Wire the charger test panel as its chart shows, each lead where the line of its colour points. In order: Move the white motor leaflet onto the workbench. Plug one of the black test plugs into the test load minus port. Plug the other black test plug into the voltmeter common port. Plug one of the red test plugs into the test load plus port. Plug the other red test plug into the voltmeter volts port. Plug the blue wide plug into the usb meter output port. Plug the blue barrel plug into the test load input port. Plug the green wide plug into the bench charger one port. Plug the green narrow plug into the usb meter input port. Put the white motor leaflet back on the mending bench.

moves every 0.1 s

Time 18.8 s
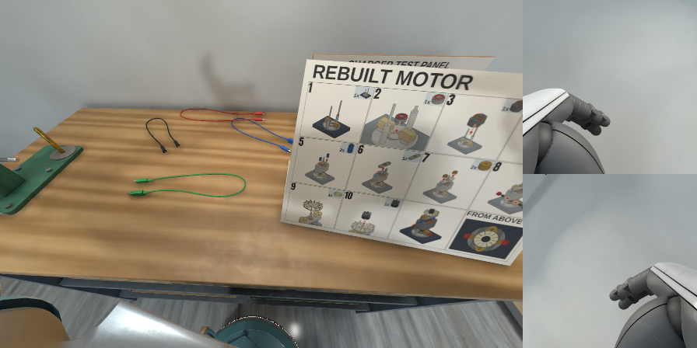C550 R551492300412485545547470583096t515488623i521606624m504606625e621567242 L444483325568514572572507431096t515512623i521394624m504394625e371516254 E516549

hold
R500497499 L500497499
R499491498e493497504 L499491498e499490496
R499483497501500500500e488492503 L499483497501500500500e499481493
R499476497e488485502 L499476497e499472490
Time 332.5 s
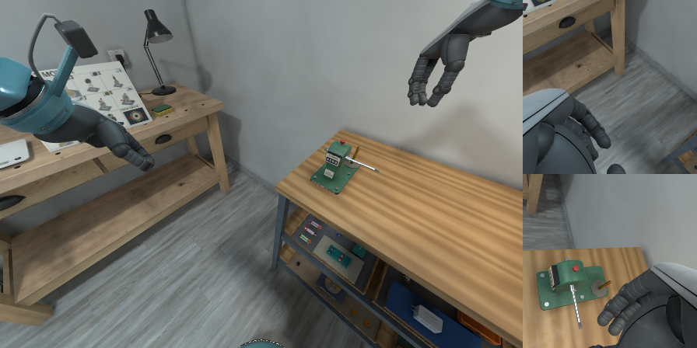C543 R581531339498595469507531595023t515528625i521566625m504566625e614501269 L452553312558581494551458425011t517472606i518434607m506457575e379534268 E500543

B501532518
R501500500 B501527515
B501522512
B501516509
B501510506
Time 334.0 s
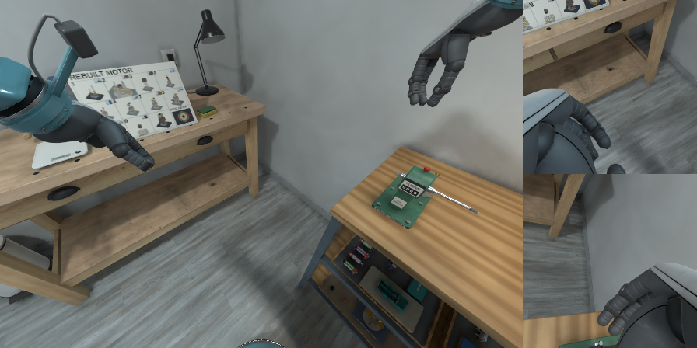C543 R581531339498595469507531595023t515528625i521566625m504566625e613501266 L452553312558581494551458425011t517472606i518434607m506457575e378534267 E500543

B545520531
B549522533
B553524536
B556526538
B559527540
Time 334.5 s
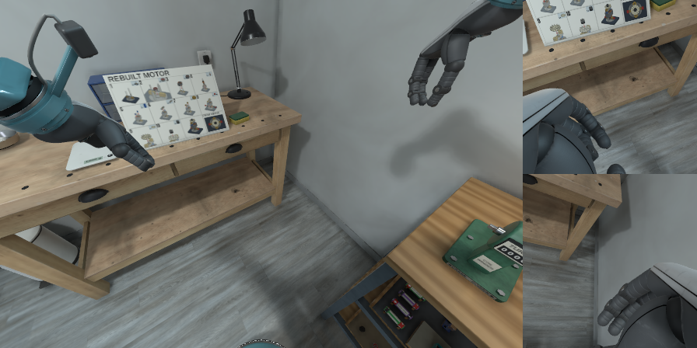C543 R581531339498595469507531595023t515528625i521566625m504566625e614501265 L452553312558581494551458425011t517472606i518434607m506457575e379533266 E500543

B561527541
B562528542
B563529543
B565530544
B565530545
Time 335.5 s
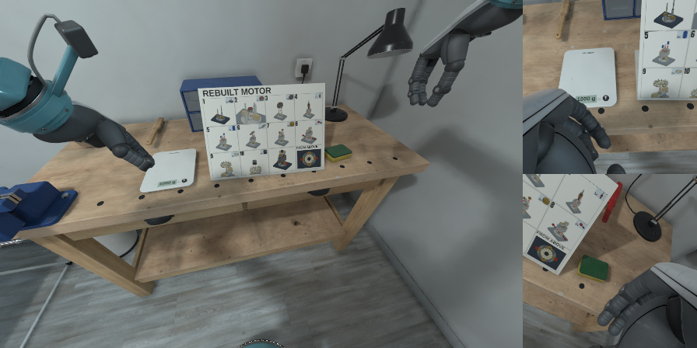C543 R581531339498595469507531595023t515528625i521566625m504566625e614501264 L452553312558581494551458425011t517472606i518434607m506457575e379533266 E500543

B559527540
B557525538
B554524536
B550523534
B546521532
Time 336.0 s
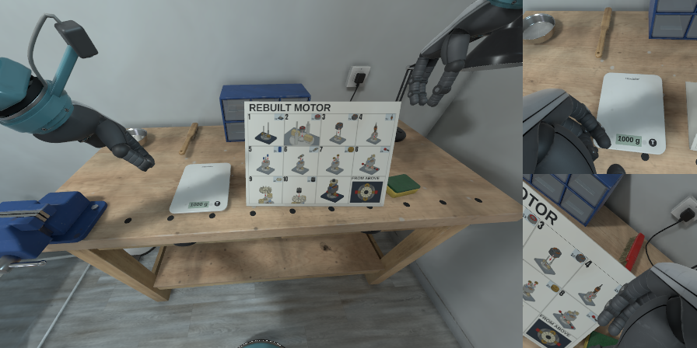C543 R581531339498595469507531595023t515528625i521566625m504566625e614501265 L452553312558581494551458425011t517472606i518434607m506457575e379533266 E500543

B543519529
B539517526
B534514523
B529512520
B524510516
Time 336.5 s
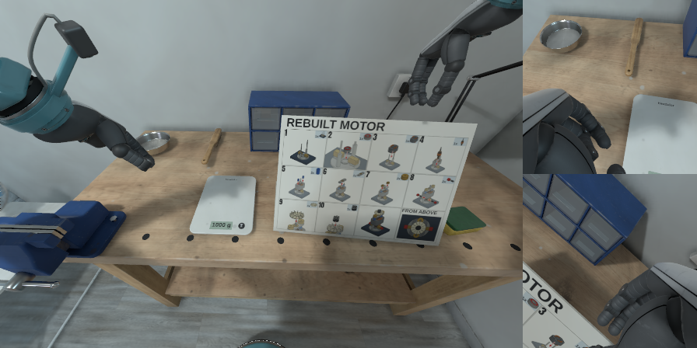C543 R581531339498595469507531595023t515528625i521566625m504566625e612501269 L452553312558581494551458425011t517472606i518434607m506457575e377533267 E500543

B519508513
B513506509
B508504505
hold
hold
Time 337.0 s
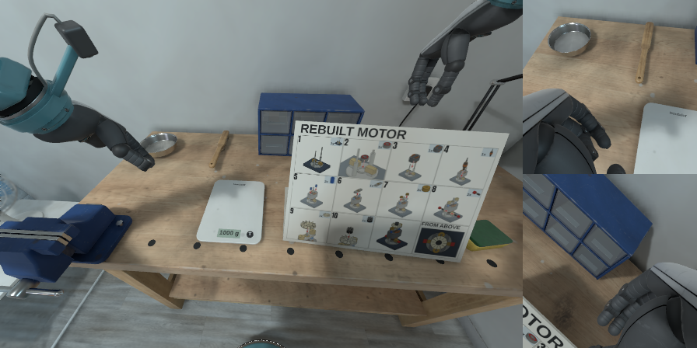C543 R581531339498595469507531595023t515528625i521566625m504566625e612501270 L452553312558581494551458425011t517472606i518434607m506457575e377533268 E500543

R500501500499500500500
R494506500496501501500
R486513501491502501500
R481520501487503501500
R479525499486503501500
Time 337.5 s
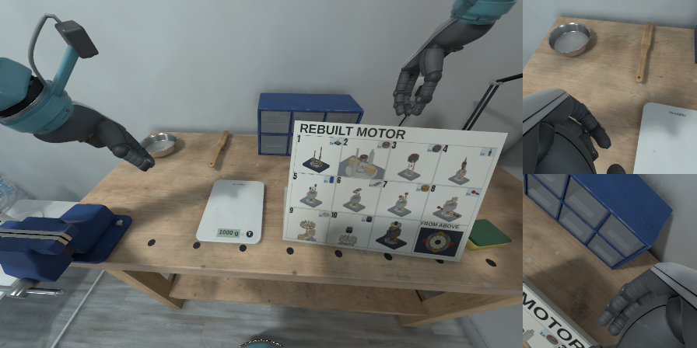C543 R575537339495590456510544589023t515528625i521566625m504566625e608501275 L452553312558581494551458425011t517472606i518434607m506457575e377533268 E500543

R485528493490503501500
R493530486
R498531482e518509489
R498530482e517508488
R498526485
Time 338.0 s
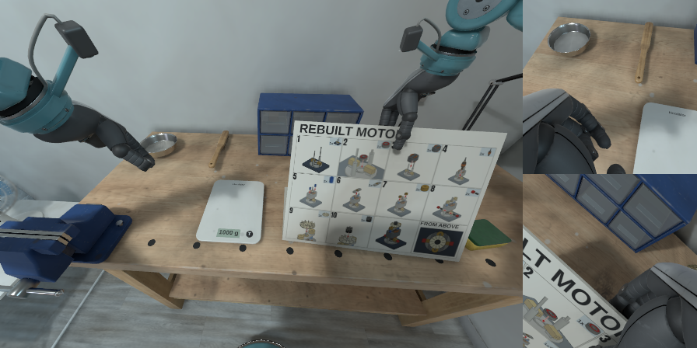C543 R571552332494587451511550586023t515528625i521566625m504566625e612506274 L452553312558581494551458425011t517472606i518434607m506457575e377534268 E500543

R498521489
R500511494
R500503498
R500500500
hold
R500500500
hold
Rt500506500i500495500m500495500
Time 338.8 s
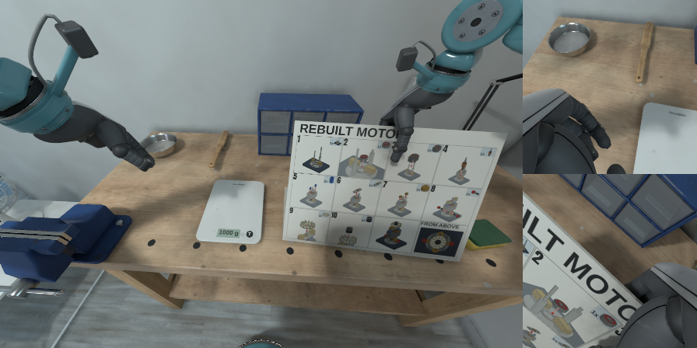C543 R571557329494587451511550586023t515528625i521566625m504566625e615508273 L452553312558581494551458425011t517472606i518434607m506457575e377534268 E500543

hold
Rt500506500i500495500m500495500
Rt500505500i500495500m500495500
Rt500505500i500495500m500495500
Rt500505500i500494500m500495500
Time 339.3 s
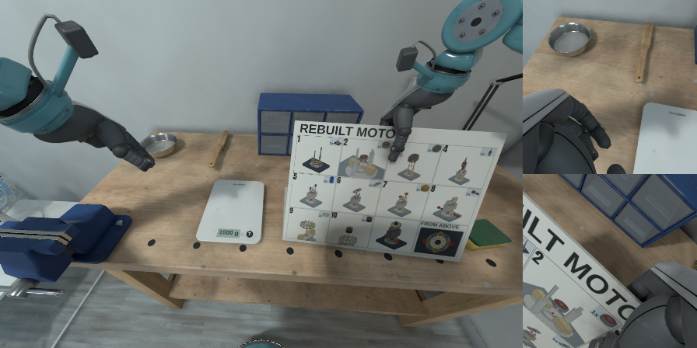C543 R571557329494587451511550586007t515536625i521558626m504558625e615508273 L452553312558581494551458425011t517472606i518434607m506457575e377534268 E500543

Rt500505500i500494500m500495500
Rt500505500i500499500m500499500
Rt501510496i500493497m500497498
Rt503528485i499481490m501491494
Rt507542471i498469481m501484490
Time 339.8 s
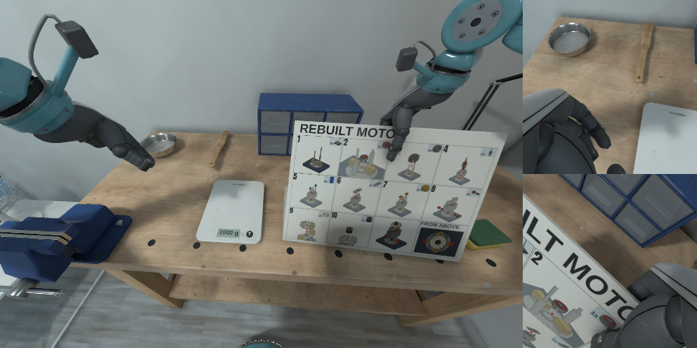C543 R571557329494587451511550586000t515542624i520554625m504555625e615508273 L452553312558581494551458425011t517472606i518434607m506457575e377533268 E500543

Rt508544468i499467479m501483490
hold
hold
hold
R500498501
